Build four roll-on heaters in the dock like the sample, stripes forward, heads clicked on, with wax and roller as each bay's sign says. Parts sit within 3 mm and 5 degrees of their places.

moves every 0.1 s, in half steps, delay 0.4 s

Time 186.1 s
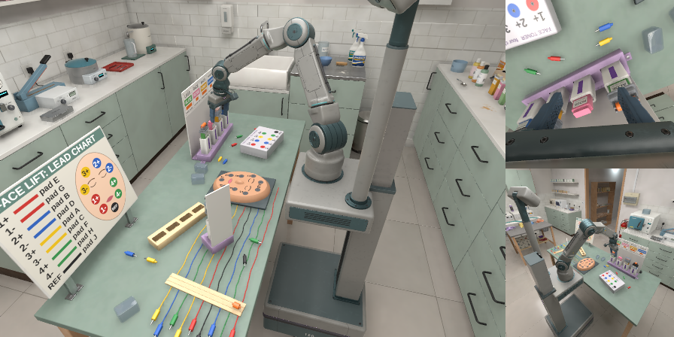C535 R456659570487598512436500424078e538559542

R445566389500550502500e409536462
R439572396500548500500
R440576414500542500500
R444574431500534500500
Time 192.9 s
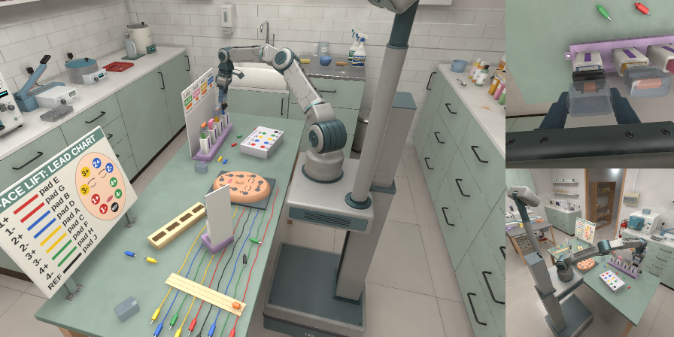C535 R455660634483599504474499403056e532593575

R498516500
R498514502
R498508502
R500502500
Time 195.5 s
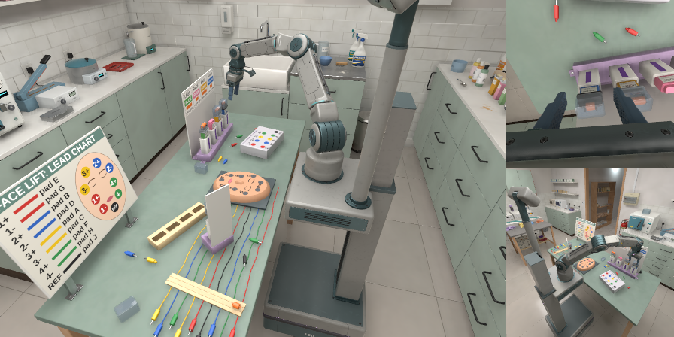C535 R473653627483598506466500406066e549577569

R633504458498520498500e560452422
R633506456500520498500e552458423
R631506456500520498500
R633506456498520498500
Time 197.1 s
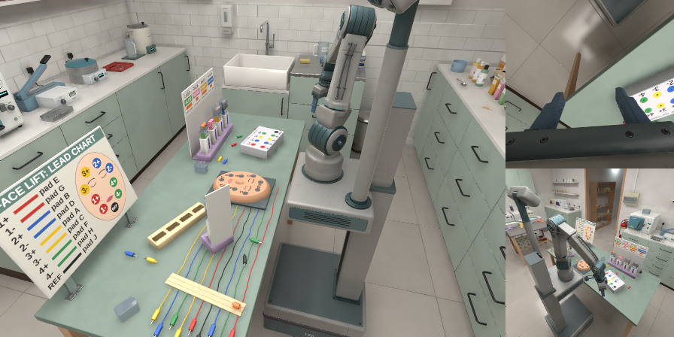C535 R579657593490599512420500439072e581546516

R631514460498520498500e538510503
R621514463498518498500
R605512467500516498500
R579508476500514498500e528510507
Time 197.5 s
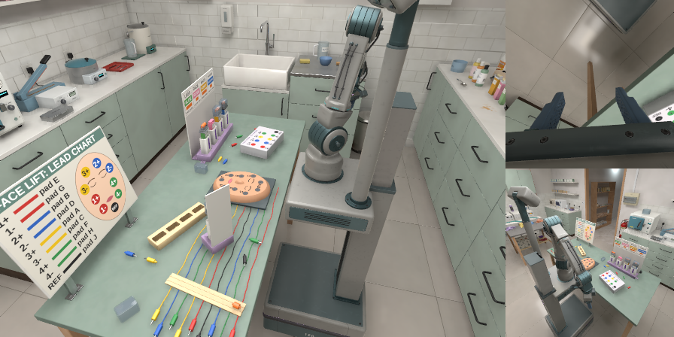C535 R606659585492599513412499452072e586546513

R556506482500510498500e516506508
R526502493
hold
hold
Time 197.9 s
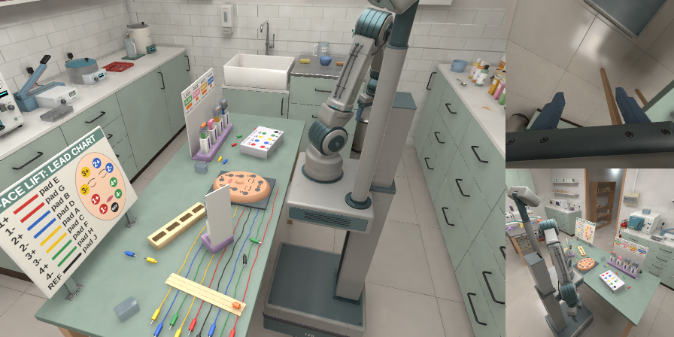C535 R630662578494599513407499463072e595549513

hold
hold
hold
B499500501
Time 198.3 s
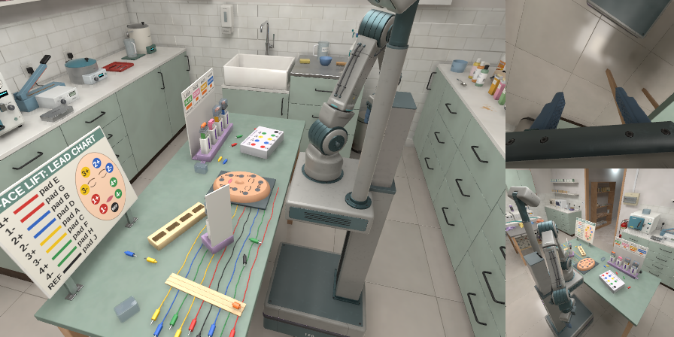C535 R638663576495599513405500467072e597550514

B497500506
B493500513
B490500521
B486500528
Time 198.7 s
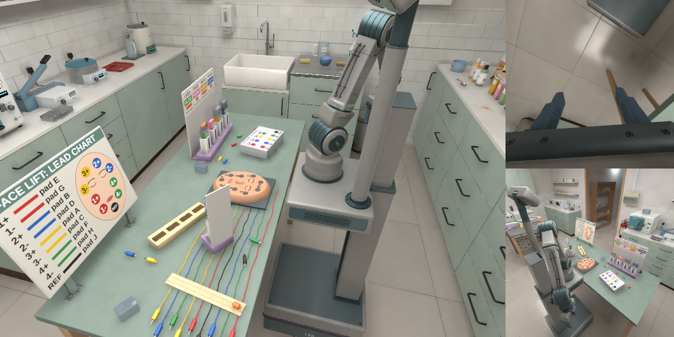C535 R638663576496599513405500467072e597549514

B482499535
B478499542
R500500500 B475499548
B472499553
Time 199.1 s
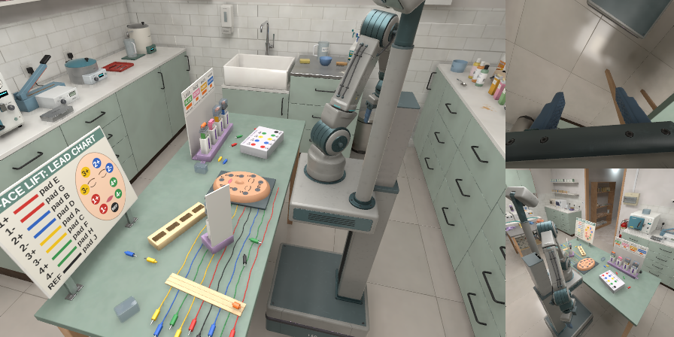C535 R637663577495599513407500464072e599549514

B469498560
B466498565
B464498570
B461497573
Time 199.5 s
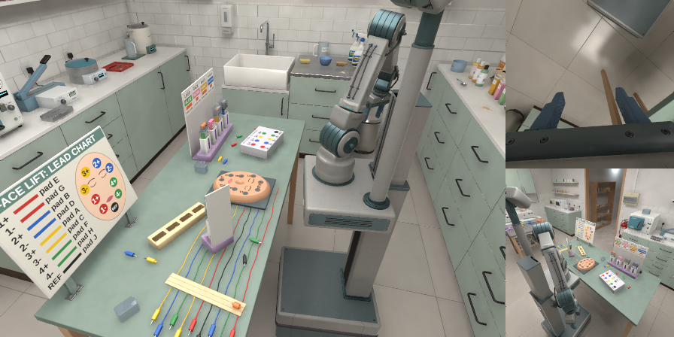C535 R636663581494599512412500453072e604549514

B459497579
B457496582
R500502502 B456496584
B454496587
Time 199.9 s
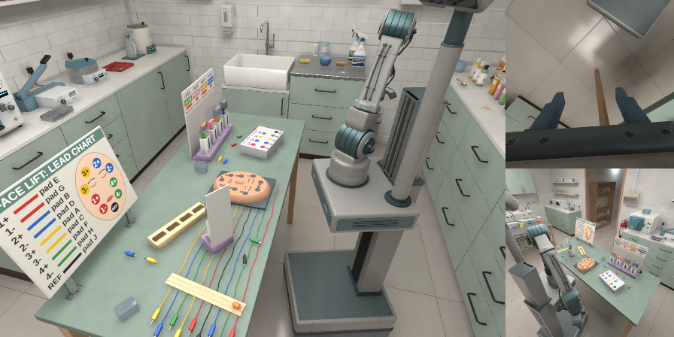C535 R632663588492599511422500438072e613549516

R498500500 B453496587
B452496590
B452495592
B452495592
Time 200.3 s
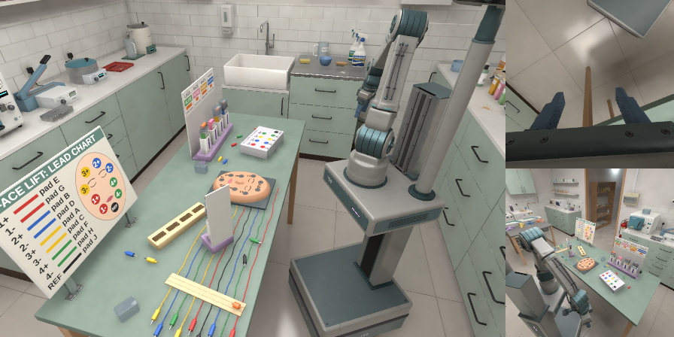C535 R626663594489599509438500421072e624549520

B452495591
B452495588
B453496588
B454496586
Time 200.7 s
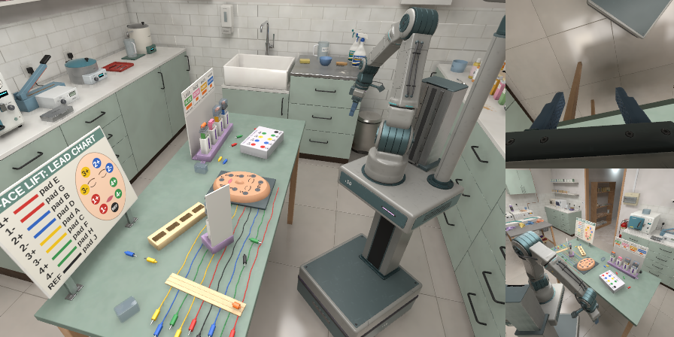C535 R618663600487599506460500408072e635549527

B455496584
B457496582
R500500502 B459496578
B461496574
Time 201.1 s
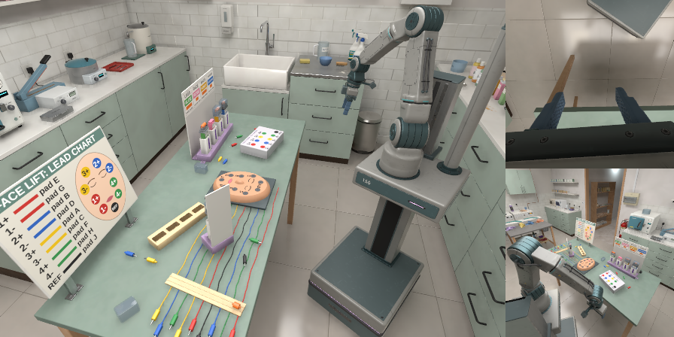C535 R610663603486599502484500401072e644549537

B463497569
B465497563
B468497558
B471497554
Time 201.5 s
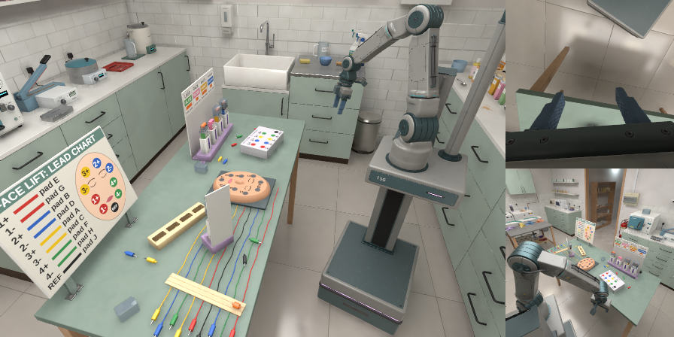C535 R601663604486599499508500400072e650549548

R500500500 B475498546
B478498538
B481498532
R500500500 B485498528
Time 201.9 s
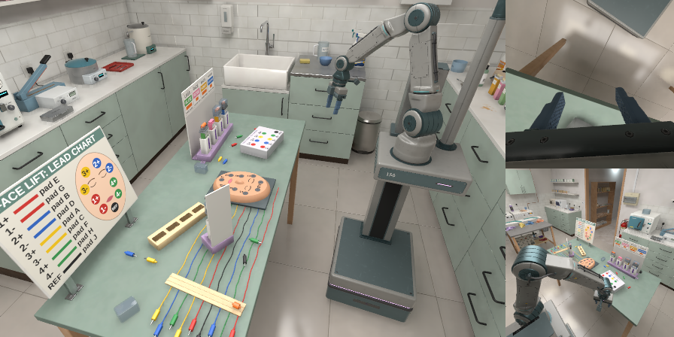C535 R594663604487599497526500403072e652549558

B489499520
B492499514
R502500500 B495499508
hold
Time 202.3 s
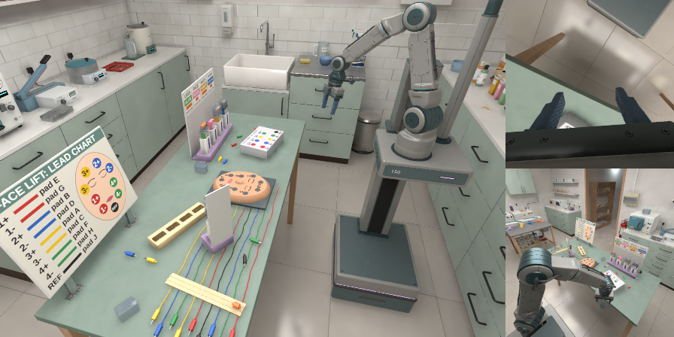C535 R590663603487599495537500407072e653549565

hold
hold
hold
hold
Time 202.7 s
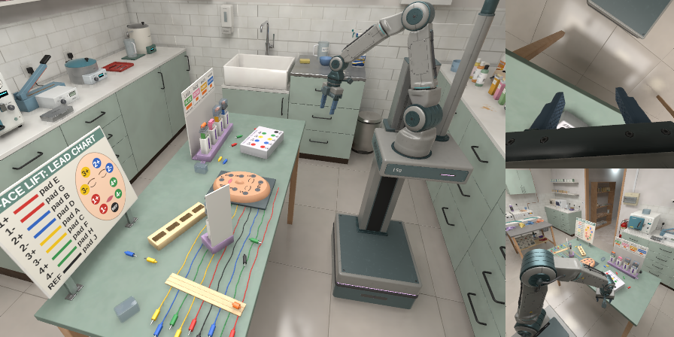C535 R589663604487599495540500408072e653549568

B499500500
B496500502
B492500505
B487500509
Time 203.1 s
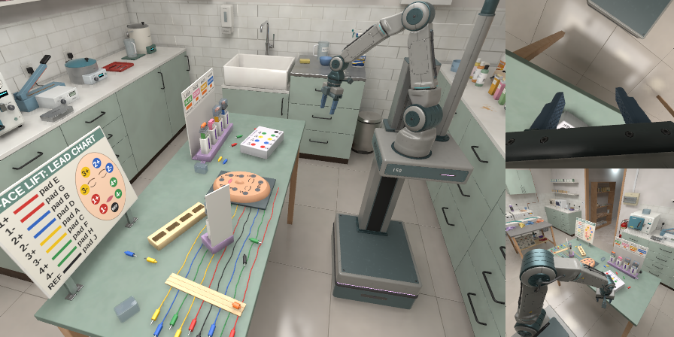C535 R589663604487599495540500408072e653549568

B483500511
B479500513
B474500515
B470500518
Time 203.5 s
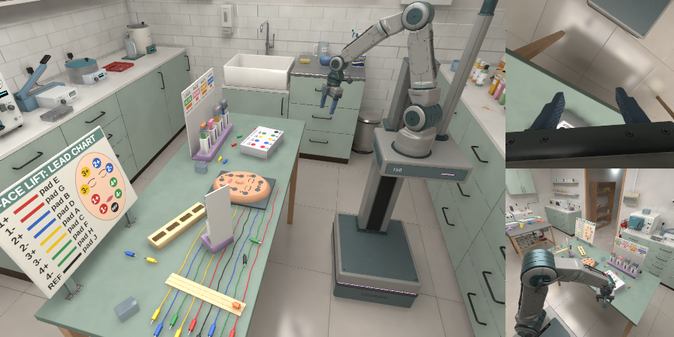C535 R588663604487599495541500409072e653549569

B466500521
R500500500 B462500524
B458500528
B454499532
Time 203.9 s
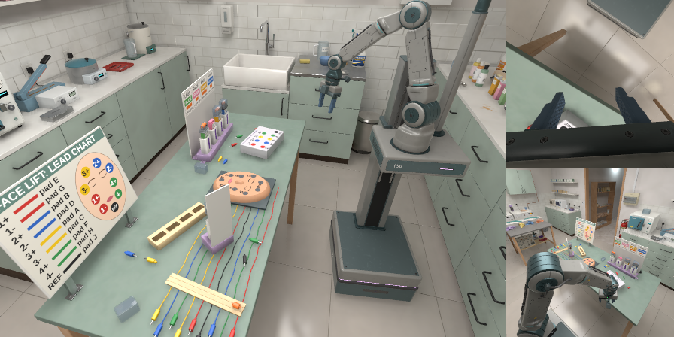C535 R587663608488599494546500411072e654549576

B450499537
B447499540
B444499541
B441498545
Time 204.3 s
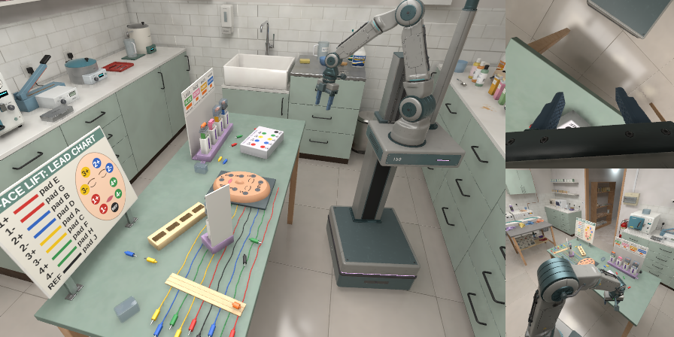C535 R585663617488599493552500415072e654549589

B437498549
B434497552
B432497552
B430497555
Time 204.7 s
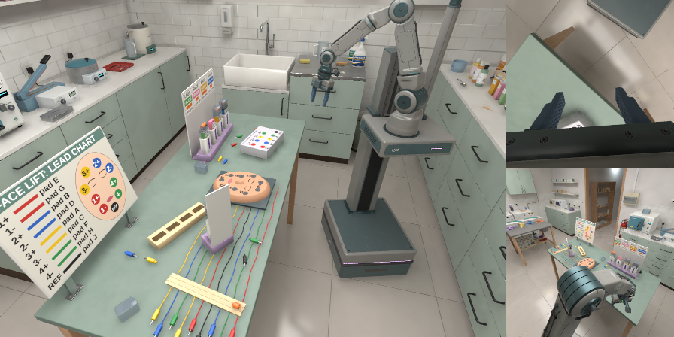C535 R581663628489599492562500421072e653549607

B428497555
B425496558
B423496560
B422496561
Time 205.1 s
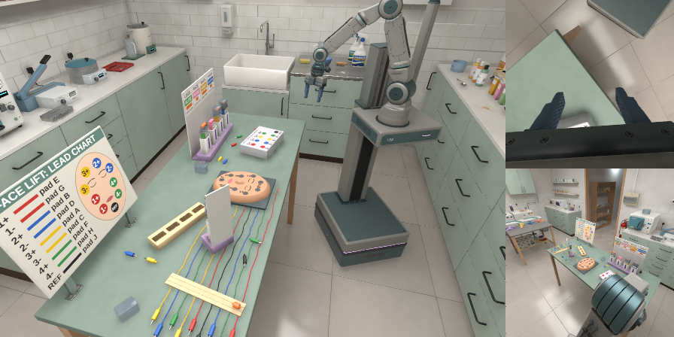C535 R575663640490599490572500431072e649549630

R500500498 B421496561
R500500498 B420495562
B419495563
B418495562
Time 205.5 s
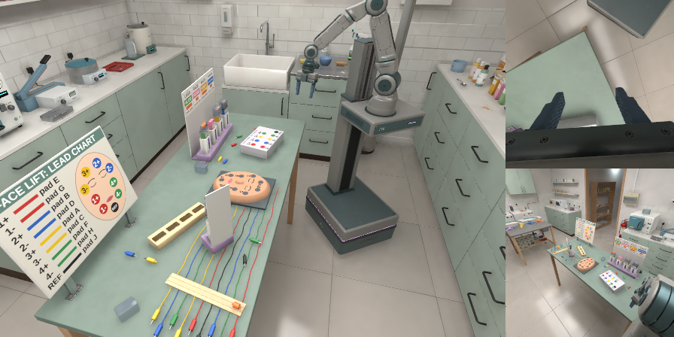C535 R565663653492599489583500444072e640549654

B417495562
B417495562
B418495563
B419495562
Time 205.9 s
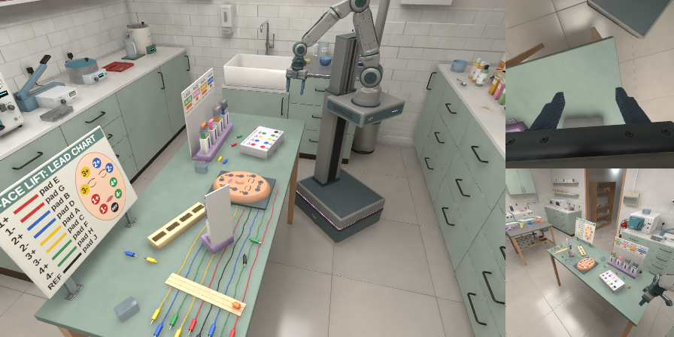C535 R553663665494599487591500459072e627549679

B419495562
B420495561
B421495559
B422495558
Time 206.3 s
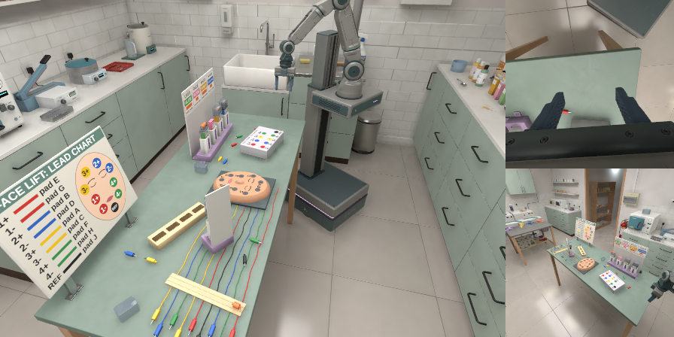C535 R538663675496599487597500476072e609549701

B424495557
B426495555
B428496553
B430496550
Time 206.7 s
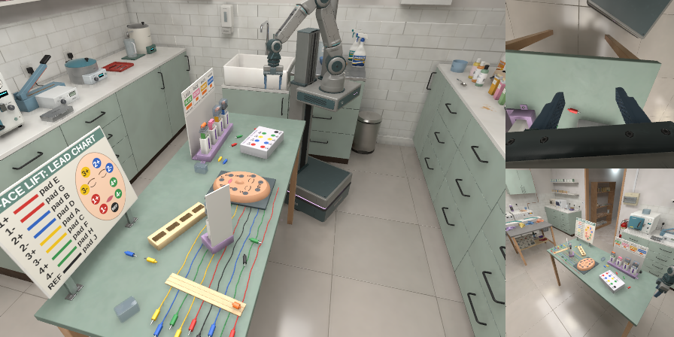C535 R523663681499599486600500493072e587549720

B433496549
B435497548
B438497544
B441497541
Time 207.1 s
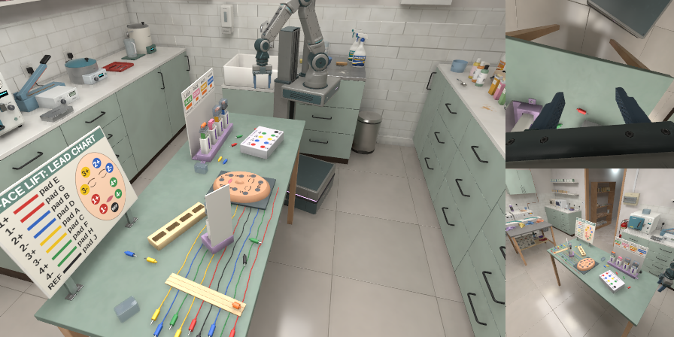C535 R508663685501599486600500509072e565549734

B445498540
B448498536
R500500500 B451498534
B455498532
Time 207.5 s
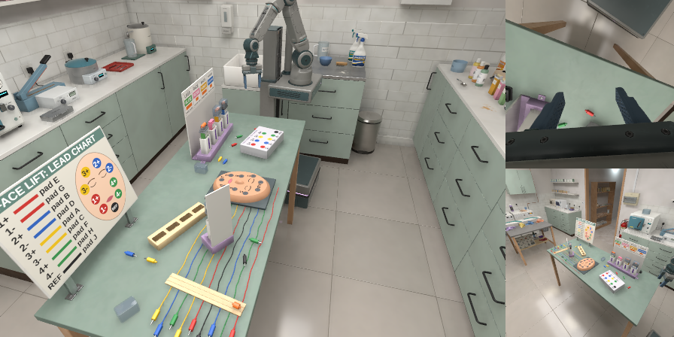C535 R494663686503599486597500523072e543549743

B459499527
B463499524
B467499522
B471500519
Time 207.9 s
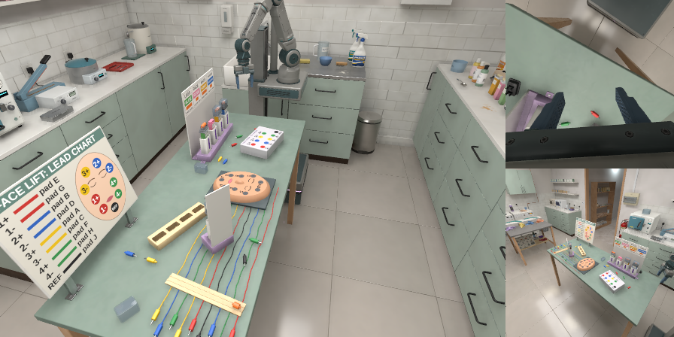C535 R483663686504599487594500534072e525549747

R500500500 B476500515
B480500512
B484500512
B488500509
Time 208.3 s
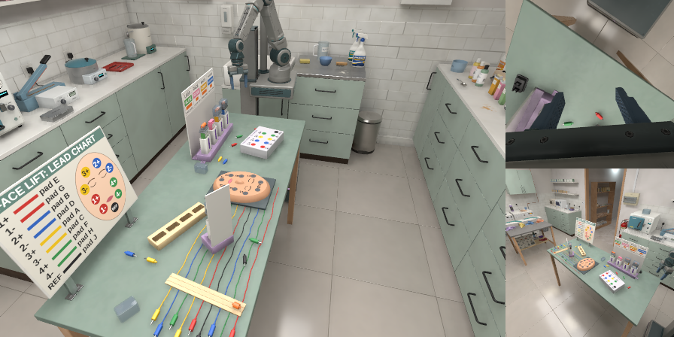C535 R475663685506599487591500541072e512549750

B493500506
hold
hold
hold
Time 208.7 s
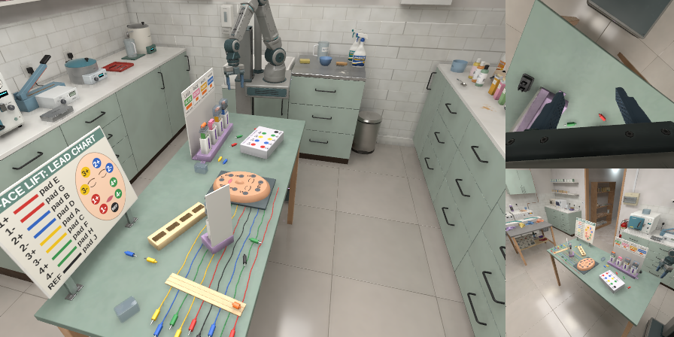C535 R470663685506599487590500544072e504549750

hold
R498500500 B500500500
R486502496500494500500
R470504491498486500500
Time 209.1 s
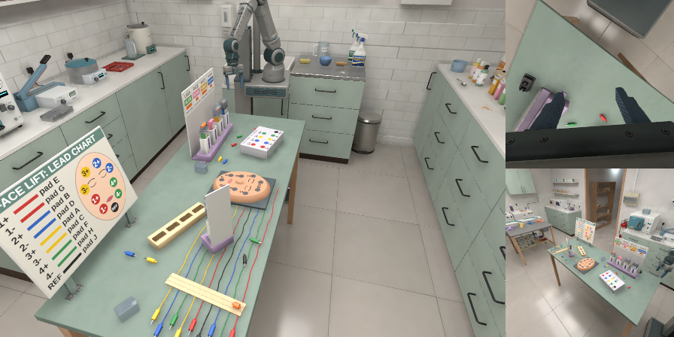C535 R470663685506599487590500544072e502549751

R444518486500474500500
R423530482504462502500
R405542481508452504500
R399544479508446508500
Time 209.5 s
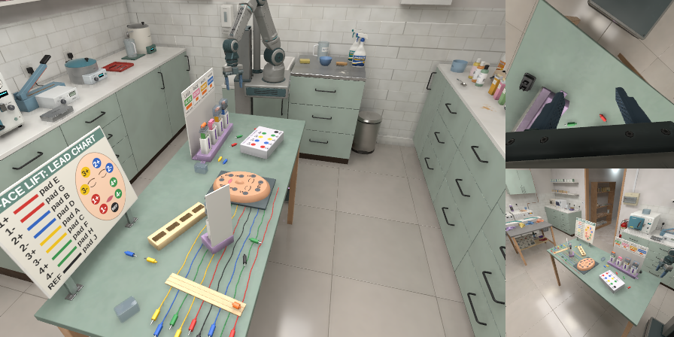C535 R468663684506599488588500547072e502550750

R399546475508442512500
R403546467508440512500e437562450
R411546454506442510500e448566441
R420548442502444504500e450574439
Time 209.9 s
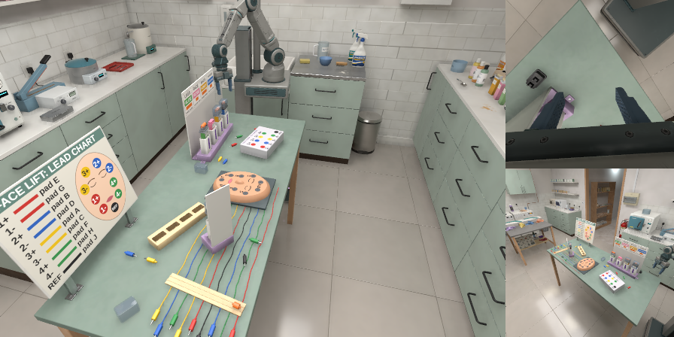C535 R452669680508599492572500569072e489557745

R442548424496454492500
R468548411491468476500
R497548406489484462500
R520544415487496454500
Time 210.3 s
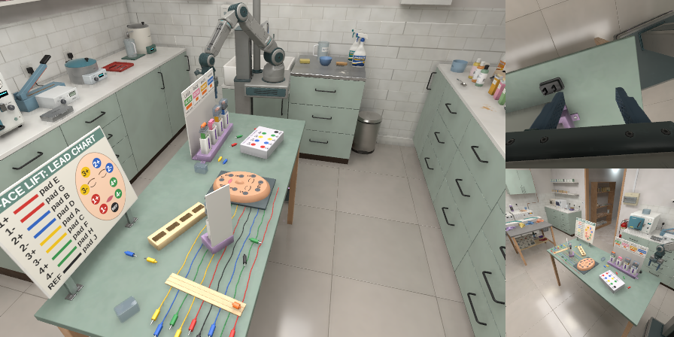C535 R433679673503600499539499592072e475569735

R530536437489500458500
R525526463491500468500
R516514484
R506504494498500494500
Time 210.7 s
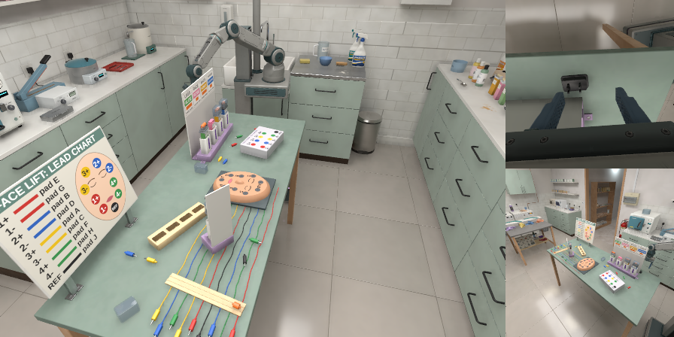C535 R428688656522597496520499598072e462590725

R502498498
hold
hold
R502516500500502500500
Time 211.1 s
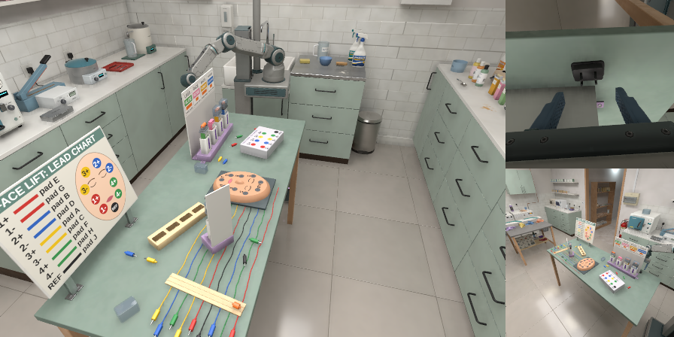C535 R433693649540591492520500598072e456606720

R502534500500504500489
R502548502
R500546502
R500542500
R500534500
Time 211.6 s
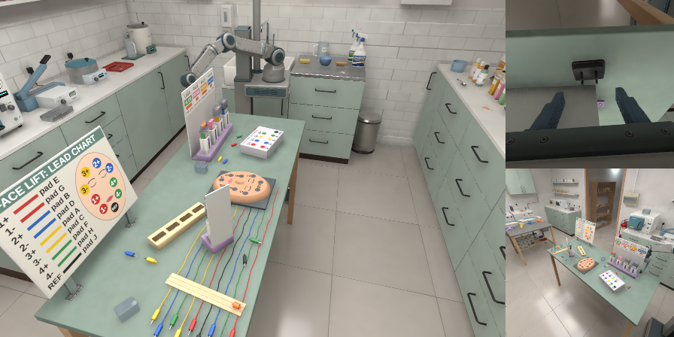C535 R433694649540591491521500598072e456606720

R500520500
hold
hold
R500500500500500500460
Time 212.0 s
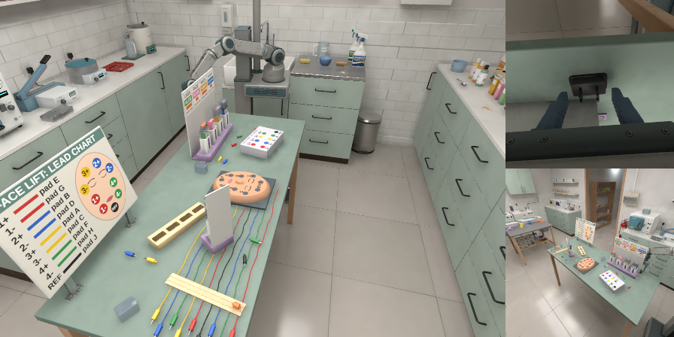C535 R433703649540591491522500598061e455611719

R500500500500500500460
R500500500500500500490
R500500500500500500490
R500500500500500500490
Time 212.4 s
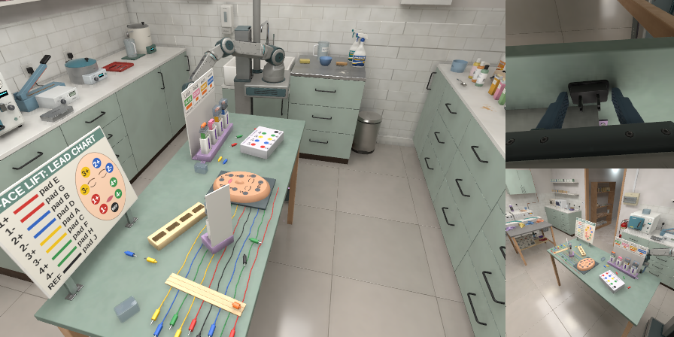C535 R433705649540591491522500598061e455613719

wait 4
R500486502
R498472506500498504500
R489466528502496516500
R479470555507494532500
R474472589511492548500
R481468607512490560500
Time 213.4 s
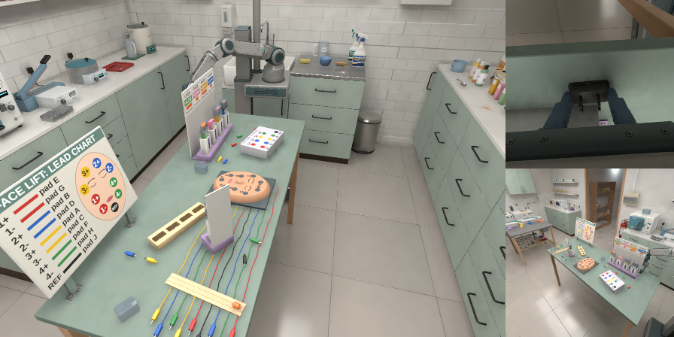C535 R433705649540591491522500598049e455612719

R505464606510490558500
R534462589509492550500
R570464556507496532500
R599464525504502516500
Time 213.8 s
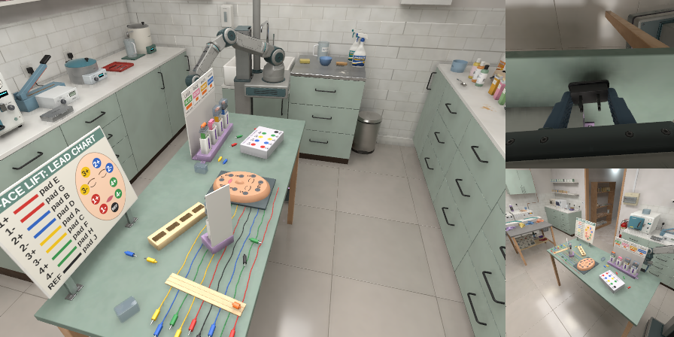C535 R429699659522597496518500598049e459596724

R616466495502506500500
R623470473500510490500e550468503
R625476457498512482500
R623478449495514478500
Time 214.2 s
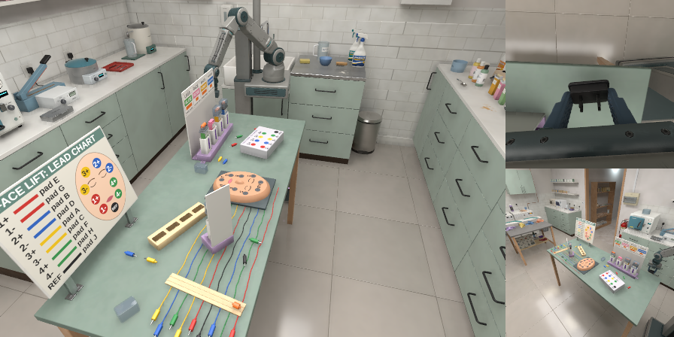C535 R435692676488599501513501599049e478572728

R622480441495514476500
R620480435493516478500
R618480433493520478500
R616480433493524478500
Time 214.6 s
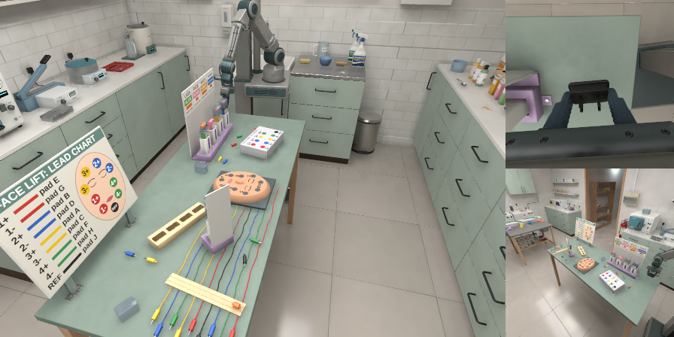C535 R459686673492600501519500598049e490564728

R614478431493526480500
R612474429491530480500
R612468429489536480500
R608462431485540480500
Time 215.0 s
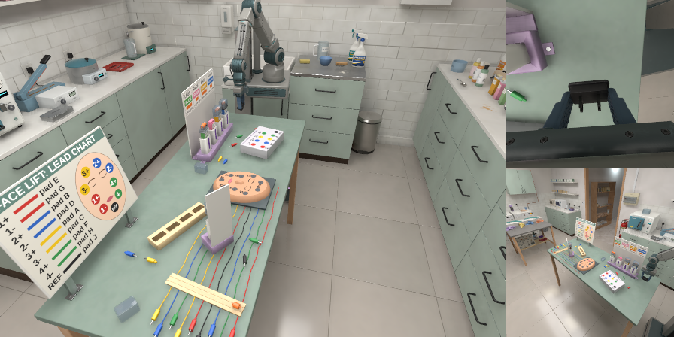C535 R483682661506600498530500595049e495563725

R600458435483540480500
R588458442483540480500
R567464454486532482500
R545474467488522486500
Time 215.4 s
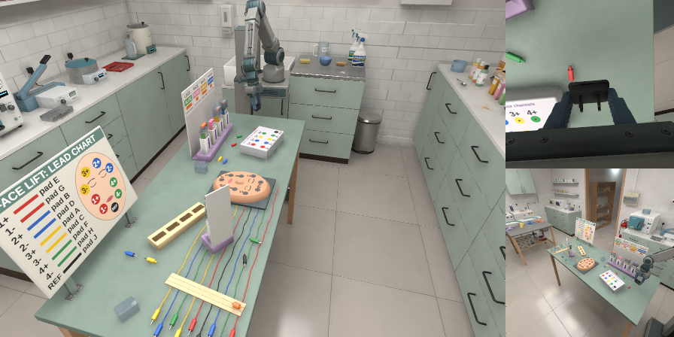C535 R505677647518598490550500587049e501563721

R522488483
R506496494498504498500
R500500500
hold
